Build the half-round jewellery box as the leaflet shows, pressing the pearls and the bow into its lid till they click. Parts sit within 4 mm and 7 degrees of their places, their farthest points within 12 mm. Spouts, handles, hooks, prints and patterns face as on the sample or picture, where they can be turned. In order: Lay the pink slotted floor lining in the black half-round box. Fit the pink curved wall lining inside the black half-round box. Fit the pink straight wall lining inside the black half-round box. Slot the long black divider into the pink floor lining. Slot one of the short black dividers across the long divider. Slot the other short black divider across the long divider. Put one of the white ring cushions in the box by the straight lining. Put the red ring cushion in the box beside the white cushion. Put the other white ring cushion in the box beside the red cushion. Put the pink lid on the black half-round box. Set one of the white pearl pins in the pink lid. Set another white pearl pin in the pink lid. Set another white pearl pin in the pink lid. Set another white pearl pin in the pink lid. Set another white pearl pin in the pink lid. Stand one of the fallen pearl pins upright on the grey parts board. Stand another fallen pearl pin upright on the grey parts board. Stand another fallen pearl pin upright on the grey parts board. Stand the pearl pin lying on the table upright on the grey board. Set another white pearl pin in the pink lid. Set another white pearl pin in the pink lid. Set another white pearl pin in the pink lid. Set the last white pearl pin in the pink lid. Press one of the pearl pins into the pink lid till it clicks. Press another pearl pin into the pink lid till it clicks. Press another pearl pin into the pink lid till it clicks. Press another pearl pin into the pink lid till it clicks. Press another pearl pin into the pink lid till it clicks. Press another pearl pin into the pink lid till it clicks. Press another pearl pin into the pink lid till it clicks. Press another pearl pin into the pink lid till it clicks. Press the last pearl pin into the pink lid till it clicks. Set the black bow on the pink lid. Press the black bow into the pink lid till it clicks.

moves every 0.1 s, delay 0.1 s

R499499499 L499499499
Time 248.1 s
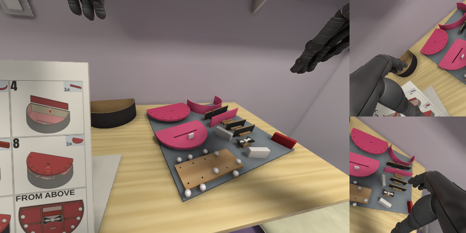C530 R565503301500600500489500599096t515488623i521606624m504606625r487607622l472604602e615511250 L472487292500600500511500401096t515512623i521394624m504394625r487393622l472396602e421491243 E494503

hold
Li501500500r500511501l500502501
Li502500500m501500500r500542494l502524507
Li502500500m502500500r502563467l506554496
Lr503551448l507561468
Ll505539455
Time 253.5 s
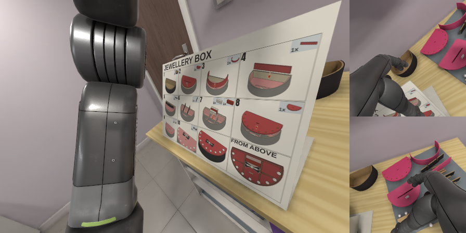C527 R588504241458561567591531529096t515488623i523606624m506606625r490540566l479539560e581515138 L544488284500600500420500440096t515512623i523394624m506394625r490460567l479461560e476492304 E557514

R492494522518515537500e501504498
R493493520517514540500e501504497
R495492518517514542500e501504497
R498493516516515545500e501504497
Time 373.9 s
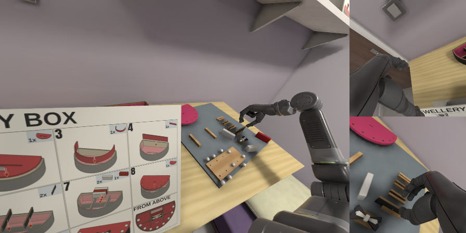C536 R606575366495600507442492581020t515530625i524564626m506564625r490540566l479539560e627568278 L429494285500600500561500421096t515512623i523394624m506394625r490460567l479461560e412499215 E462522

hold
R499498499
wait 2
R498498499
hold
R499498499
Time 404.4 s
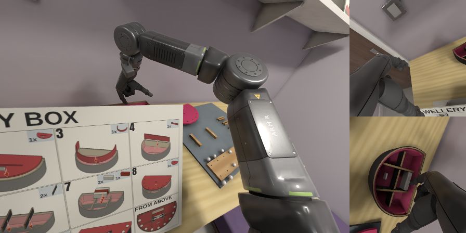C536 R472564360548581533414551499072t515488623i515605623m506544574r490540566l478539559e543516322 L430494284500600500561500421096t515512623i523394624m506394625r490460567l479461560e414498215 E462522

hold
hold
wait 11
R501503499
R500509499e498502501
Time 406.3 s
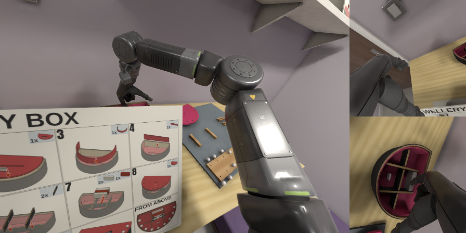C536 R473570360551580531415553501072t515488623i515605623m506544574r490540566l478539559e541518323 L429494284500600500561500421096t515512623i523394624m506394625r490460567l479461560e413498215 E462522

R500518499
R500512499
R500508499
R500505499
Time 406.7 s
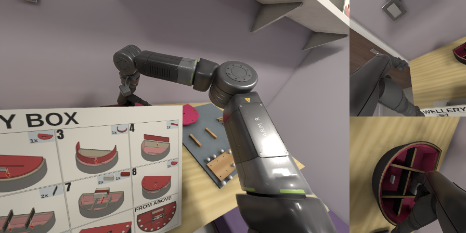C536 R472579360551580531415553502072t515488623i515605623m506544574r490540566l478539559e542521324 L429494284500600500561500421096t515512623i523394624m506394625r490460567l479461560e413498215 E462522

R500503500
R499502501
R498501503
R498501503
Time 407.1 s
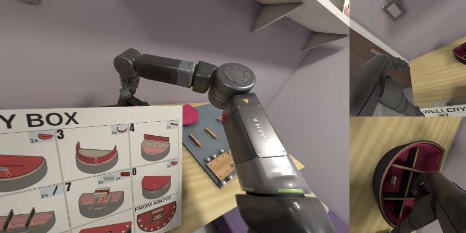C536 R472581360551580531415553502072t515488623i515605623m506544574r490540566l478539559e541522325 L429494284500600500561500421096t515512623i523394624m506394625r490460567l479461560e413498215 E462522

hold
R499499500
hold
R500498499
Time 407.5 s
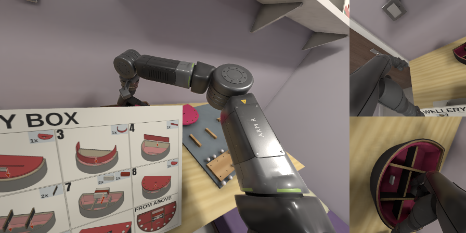C536 R472581361551580531415553502071t515488623i515605623m506544574r490540566l478539559e541522325 L429495284500600500561500421096t515512623i523394624m506394625r490460567l479461560e413498215 E462522

hold
hold
R502497497
R503495495
R503490494e502495498
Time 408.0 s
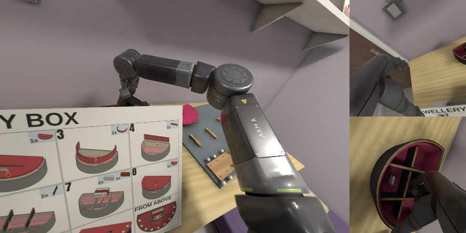C536 R472581361551580531415553502071t515488623i515605623m506544574r490540566l478539559e541522325 L429495284500600500561500421096t515512623i523394624m506394625r490460567l479461560e413498215 E462522

R502485496e501492496
R501478498e498492496
R500472499e497491495
R500471499e497492495
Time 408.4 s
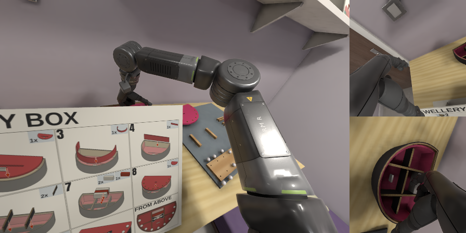C536 R473574360551580531415553502071t515488623i515605623m506544574r490540566l478539559e542519323 L429494284500600500561500421096t515512623i523394624m506394625r490460567l479461560e413498215 E462522

R500473499e495492495
R500479499e495494496
R500484499
R500491499
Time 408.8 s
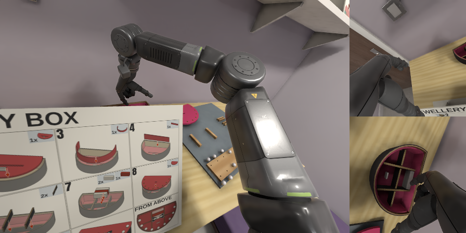C536 R472564360551580531415553502071t515488623i515605623m506544574r490540566l478539559e541516321 L429494284500600500561500421096t515512623i523394624m506394625r490460567l479461560e414498215 E462522

hold
hold
hold
R501499498
hold
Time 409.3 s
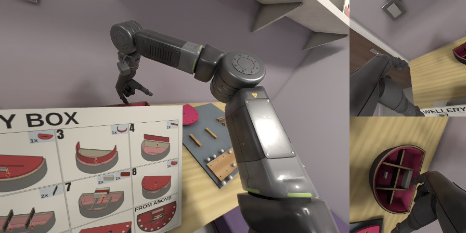C536 R472563360551580531415553502071t515488623i515605623m506544574r490540566l478539559e540515321 L429494284500600500561500421096t515512623i523394624m506394625r490460567l479461560e413498215 E462522

hold
hold
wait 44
Re498510505
Re498518509
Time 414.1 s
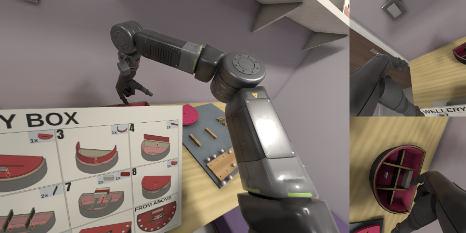C536 R472563360551580531415553502071t515488623i515605623m506544574r490540566l478539559e541516322 L429494284500600500561500421096t515512623i523394624m506394625r490460567l479461560e413498215 E462522

Re499524511
Re498521509
Re496520508 Le500501501
R500498499e495522507
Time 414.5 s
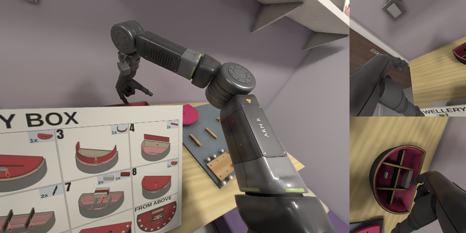C536 R473563360551580531415553502071t515488623i515605623m506544574r490540566l478539559e541524325 L429494284500600500561500421096t515512623i523394624m506394625r490460567l479461560e413498215 E462522

Re495517505
R500499499500500500500
hold
hold
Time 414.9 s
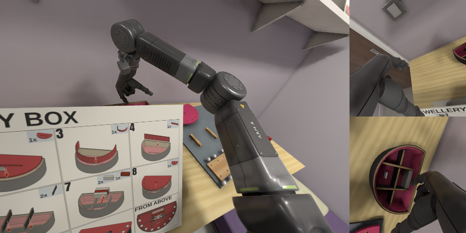C536 R473563360551580531415553502071t515488623i515605623m506544574r490540566l478539559e540528326 L430494284500600500561500421096t515512623i523394624m506394625r490460567l479461560e414498215 E462522

hold
hold
hold
R506499499500500501500t500504501i500489502
R513499499499501501500t500509501
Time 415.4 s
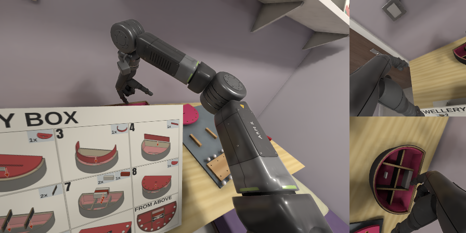C536 R473563360551580531415553502071t515488623i515605624m506544574r490540566l478539559e540528327 L430494284500600500561500421096t515512623i523394624m506394625r490460567l479461560e414498215 E462522

R523499499499503502500i500490501
R531500499498505503500t500506500i500496500
R541500499498506504500t500505500i500498500
R548501499497507505500t500511501i500489501m500500499r500500499l501501499
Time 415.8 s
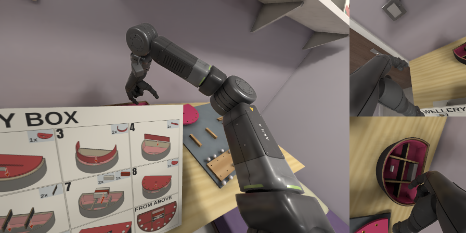C536 R483563360549583527414550505056t515498624i515593625m506544574r490540566l478539559e549530328 L430494284500600500561500421096t515512623i523394624m506394625r490460567l479461560e414498215 E462522

R553501499497507505500t500503500i500499500m500500501r500501500l501500500
R555501499497507505500i500502500m500500501r500500501
R556501499498508505500m500500501r500500501l500500501
R556501499498508506500
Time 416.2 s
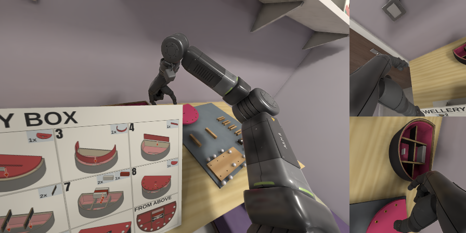C536 R507564360545587519411543513051t515502624i515592626m506544575r490540566l479539560e576536326 L429494284500600500561500421096t515512623i523394624m506394625r490460567l479461560e413498215 E462522

R555501499498508506500e550512483
R555501499497508506500e546512480
R556501498498508505500e544514477
R556501498498508505500e542516476
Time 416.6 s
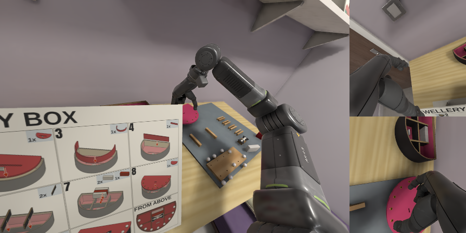C536 R526566360539591512409536521051t515501624i515592626m506544575r490540566l479539560e591540321 L429494284500600500561500421096t515512623i523394624m506394625r490460567l479461560e413498215 E462522

R557501499499508506500e539516473
R555501499499507506500
R556501499499507506500
R556501498499508506500
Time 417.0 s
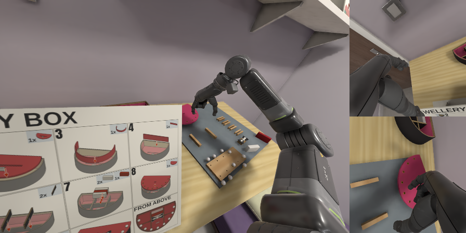C536 R549567360532594507409529530051t515501624i515592626m506544575r490540566l479539560e608547310 L429494284500600500561500421096t515512623i523394624m506394625r490460567l479461560e413498215 E462522

R556501498499508506500
R556501498499508505500
R555501498499507505500
R556501499500508506500e516513477
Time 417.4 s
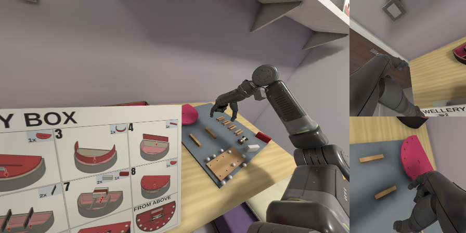C536 R572568359525597502411522540051t515501624i515592626m506544575r490540566l479539560e619553298 L429494284500600500561500421096t515512623i523394624m506394625r490460567l479461560e413498215 E462522

R556501499500508506500e513513479
R556501498500508506500e510512482
R555501498500507505500e508509484
R557502498501508505500e506508487
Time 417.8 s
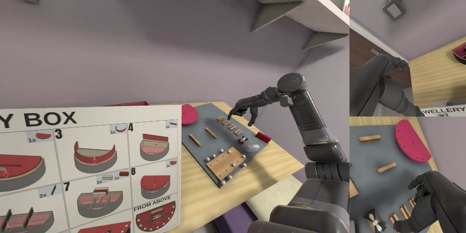C536 R597570359515599499415513550051t515501624i515592626m506544575r490540566l479539560e625559287 L429494285500600500561500421096t515512623i523394624m506394625r490460567l479461560e412499215 E462522

R556501498501508506500
R556501498501508506500
R554501498501507505500
R551502498501507505500
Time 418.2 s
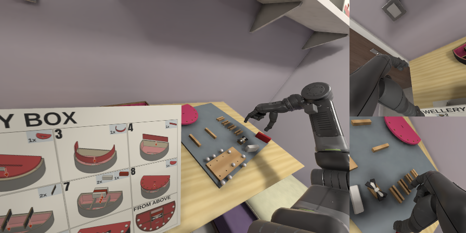C536 R617571359507600499419506559051t515501624i515592626m506544575r490540566l479539560e626561284 L429494285500600500561500421096t515512623i523394624m506394625r490460567l479461560e412499215 E462522

R543501498501506504500
R536502498501505503500
R524502498501503502500
R514503499
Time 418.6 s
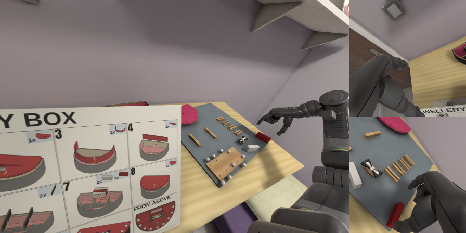C536 R634572359500600500424500565052t515501624i515592626m506544575r490540566l479539560e626559285 L429494285500600500561500421096t515512623i523394624m506394625r490460567l479461560e412499215 E462522

R506501499500501500500
R501500499
hold
hold
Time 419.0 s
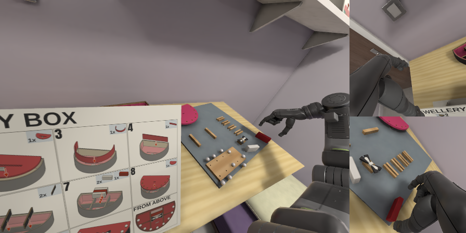C536 R636573359499600500425500566051t515501624i515592626m506544575r490540566l479539560e626559286 L429494285500600500561500421096t515512623i523394624m506394625r490460567l479461560e412499215 E462522

hold
R501502499
R502507500
R503513501
R503517501
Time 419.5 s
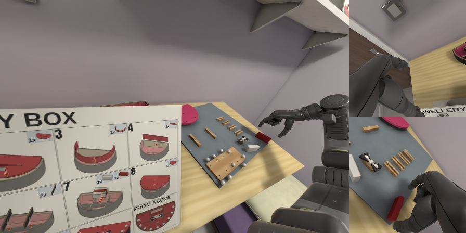C536 R637575360500600500425500566051t515501624i515592626m506544575r490540566l479539560e626559285 L429494285500600500561500421096t515512623i523394624m506394625r490460567l479461560e412499215 E462522

R502517500e501508496
R501515499e501508496
R500511499e501505498
R500508499e501502498
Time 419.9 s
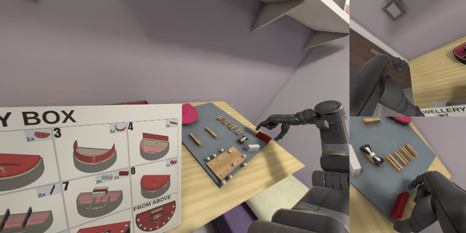C536 R638582360500600500425500566051t515501624i515592626m506544575r490540566l479539560e627561283 L429494284500600500561500421096t515512623i523394624m506394625r490460567l479461560e413498215 E462522

Re501501499
hold
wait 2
Rt500506500i500496500
hold
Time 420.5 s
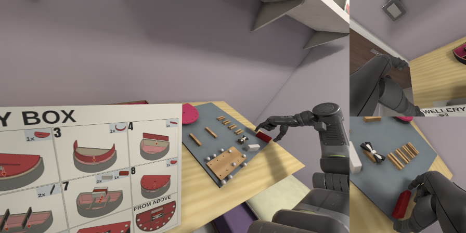C536 R638584360500600500425500566051t515501624i515592626m506544575r490540566l479539560e627562282 L429494284500600500561500421096t515512623i523394624m506394625r490460567l479461560e413498215 E462522

Rt500506500i500496500
Rt500505500i500496500
Rt500505500i500496500
Rt500505500i500496500
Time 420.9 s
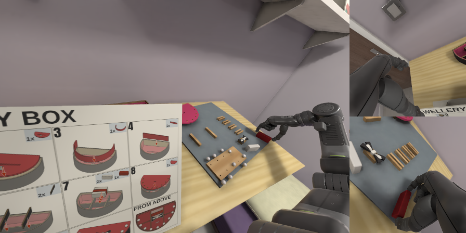C536 R638584360500600500425500566041t515509624i515587626m506544575r490540566l479539560e627562282 L429494284500600500561500421096t515512623i523394624m506394625r490460567l479461560e413498215 E462522

Rt500504500i500496500
Rm500500499r500500499l500500499
Rt501506500i501493500m500500497r500500497l500500497
Rl501500497
Rt501507500i501493500m500500497r500500497
Rt500508500m500500497r500500497l501501497
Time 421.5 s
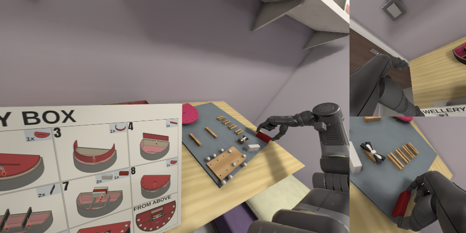C536 R638584360500600500425500566037t515511624i515584626m506544572r490540564l479539557e627562282 L429494284500600500561500421096t515512623i523394624m506394625r490460567l479461560e413498215 E462522

Ri500493500m500500497
Rm500500497r500500497l500500498
Rm500500497r500500497l500500498
hold
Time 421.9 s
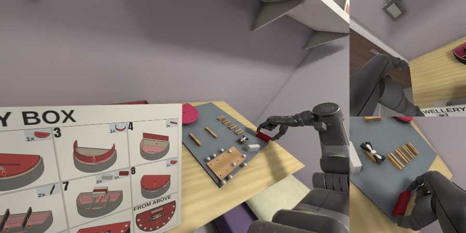C536 R638584360500600500425500566035t515513625i515583626m506544568r490540560l479540555e627562282 L429494284500600500561500421096t515512623i523394624m506394625r490460567l479461560e413498215 E462522

R500494499t500507499i500493499m500500497r500501498l500501498
R500489499
R499483499
R498477499t501507500m500501499r500501499
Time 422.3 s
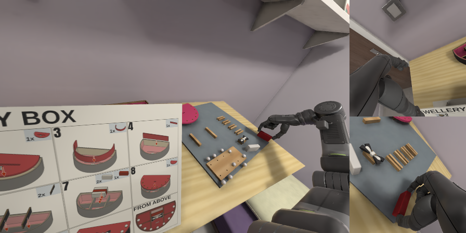C536 R638581360500600500425500566034t515514624i515581625m506544565r490541558l478541552e627561283 L429494284500600500561500421096t515512623i523394624m506394625r490460567l479461560e413498215 E462522

R496469498500499499500
R490464499500497499500
R472470499500494500500
R454480500500491500500t500508499i501492500r499501500l500501500
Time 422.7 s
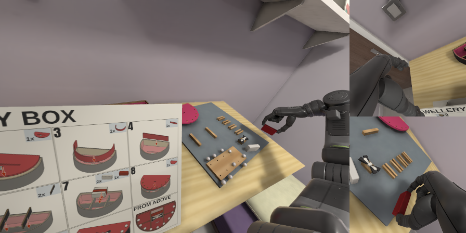C536 R635569360500600500423500564033t515515625i515581625m506545564r490542558l478541552e625557287 L429494284500600500561500421096t515512623i523394624m506394625r490460567l479461560e413498215 E462522

R445490499500489500500
R442495499500488500500
R441497499500488501500e499505503
R440497500500488501500
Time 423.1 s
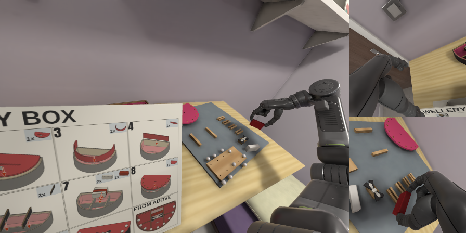C536 R613566360501600500414501551031t515516624i515580625m506545564r489542558l478542552e625558287 L429494284500600500561500421096t515512623i523394624m506394625r490460567l479461560e413498215 E462522

R440497500500487501500
R441497499500487501500
R442497499500488501500
R441497500500488501500
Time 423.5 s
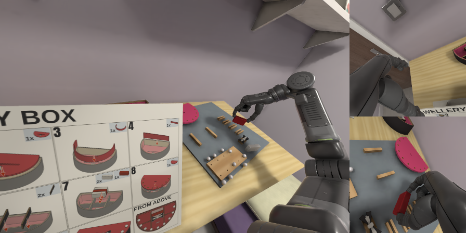C536 R589564360500600500406500535030t515517624i515579625m506545564r489542558l478542552e624557290 L429493284500600500561500421096t515512623i523394624m506394625r490460567l479461560e413498215 E462522

R441498500500488500500
R441497500500488500500
R441497499501488501500t500507499i501492499
R441498499501488501500
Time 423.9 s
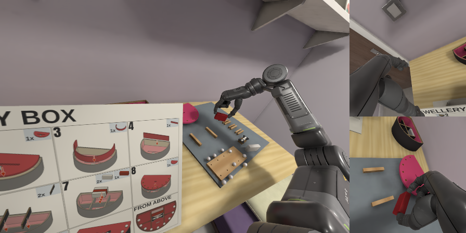C536 R565564360501600500402501519030t515517624i515579625m506545564r489542558l478542552e619553297 L429493284500600500561500421096t515512623i523394624m506394625r490460567l479461560e413498215 E462522

R441498499500488501500e480486525
R442498500500488500500e476484526
R442499500500488500500e473485526
R441501499500488500500e470486527
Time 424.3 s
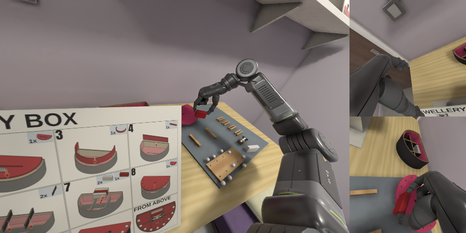C536 R541565361501600500400501502029t515517624i516578625m506545564r489542558l478542552e610549308 L429495285500600500561500421096t515512623i523394624m506394625r490460567l479461560e412499215 E462522

R441500500500489501500e467487526
R442499500501489501500
R443499500501488501500
R442499499501488501500
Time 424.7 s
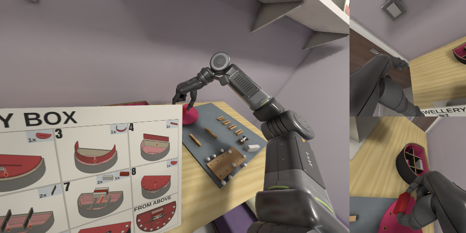C536 R517565361500600500401500485029t515518624i516578625m506545564r489542558l478542552e597543318 L429494284500600500561500421096t515512623i523394624m506394625r490460567l479461560e413498215 E462522

R442500499500488500500
R441501499500488500500e447490519
R441500499500488500500
R442500499501488501500
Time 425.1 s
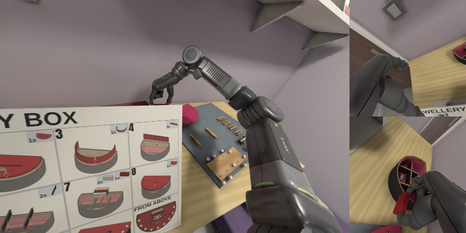C536 R493566361500600500405500468028t515518624i516578625m506545564r489542558l478542552e577539327 L429494284500600500561500421096t515512623i523394624m506394625r490460567l479461560e413498215 E462522

R444500499501488501500
R446500499501489500500
R452500499500491500500
R460500499500492500500
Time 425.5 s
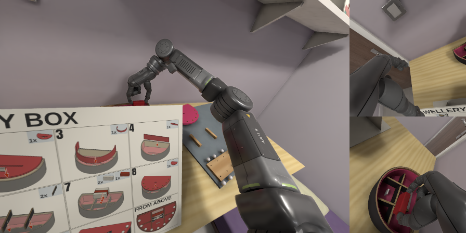C536 R471567361500600500412500453028t515518624i516577625m506545564r489542558l478542552e553538330 L429494284500600500561500421096t515512623i523394624m506394625r490460567l479461560e413498215 E462522

R473500499501494501500
R482501499
R493500499501499500500
R498499499
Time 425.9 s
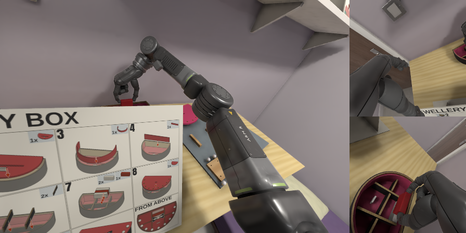C536 R460568361499600500415500447028t515518624i516577625m506545564r489542558l478542552e537537328 L430494284500600500561500421096t515512623i523394624m506394625r490460567l479461560e414498215 E462522

hold
Rt501507499i499494499
hold
hold
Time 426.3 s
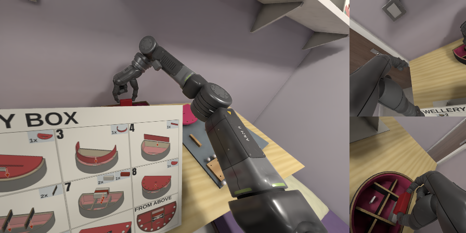C536 R460567361500600501415500447028t515518624i515577625m506545564r489542558l478542552e535537328 L429494284500600500561500421096t515512623i523394624m506394625r490460567l479461560e414498215 E462522

hold
R501499498
hold
hold
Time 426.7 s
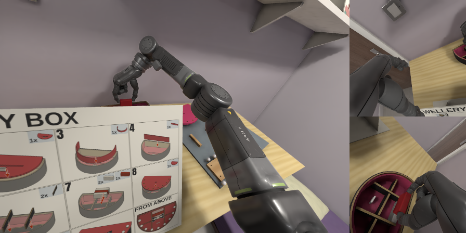C536 R460568361500600501415500447028t516518624i514577625m506545564r489542558l478542552e536537328 L429494284500600500561500421096t515512623i523394624m506394625r490460567l479461560e413498215 E462522

hold
R502503498499499500500e497499500
R503509498499498500500
R503513499499498500500
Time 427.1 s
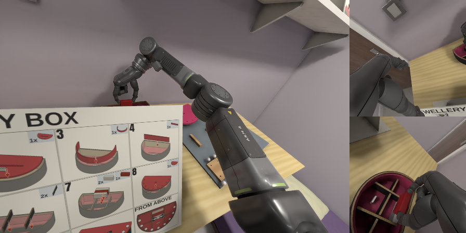C536 R460569361500600500416500446028t516518624i514577625m506545564r489542558l478542552e536537328 L429494284500600500561500421096t515512623i523394624m506394625r490460567l479461560e414498215 E462522

R501516499
R500514499
R500511498
R500509498t499506499i501494500
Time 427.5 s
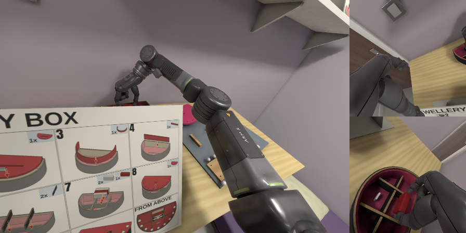C536 R461575361500600499416499445028t516518624i514577625m506545564r489542558l478542552e537540329 L429494284500600500561500421096t515512623i523394624m506394625r490460567l479461560e413498215 E462522

R501509499
R500508500
R498507502
hold
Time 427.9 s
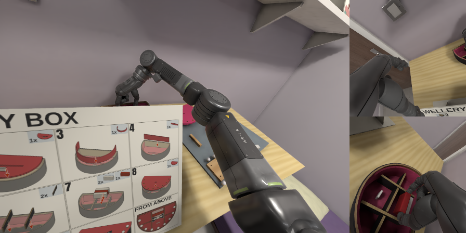C536 R461579361500600499416499445028t514519624i515577625m506545564r489542558l478542552e538542329 L429494284500600500561500421096t515512623i523394624m506394625r490460567l479461560e413498215 E462522

hold
hold
hold
Rt500503500i500497500
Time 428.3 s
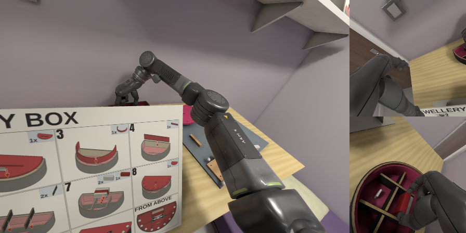C536 R460580362500600499416499445028t514519624i515577625m506545564r489542558l478542552e536543329 L429494284500600500561500421096t515512623i523394624m506394625r490460567l479461560e414498215 E462522

Rt501500500i500499500
Rt500499500i500501500
Rt500498500i500502500
Ri500502500
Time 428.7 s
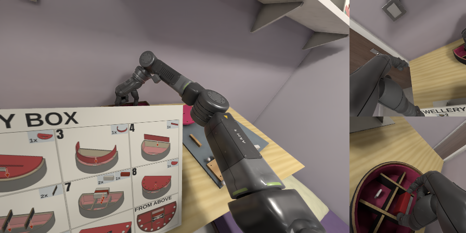C536 R460580362500600499416499445030t515517624i514579625m506545564r489542558l478542552e536543329 L429494284500600500561500421096t515512623i523394624m506394625r490460567l479461560e414498215 E462522

Rt500497500i500503500
Rt500491500i500508500m500499504r500499502l500500502
Rt500487500i500511500m500500506r501498504l501498505
Rm500500506
